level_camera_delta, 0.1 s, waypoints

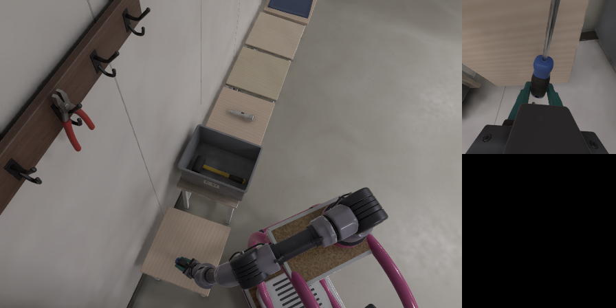R -117 1733 276, -53 77 35, -56 -1 -83, 33. Camera 2287, 7 89 45, 100 -8 0

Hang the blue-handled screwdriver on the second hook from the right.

R500443509502501499494
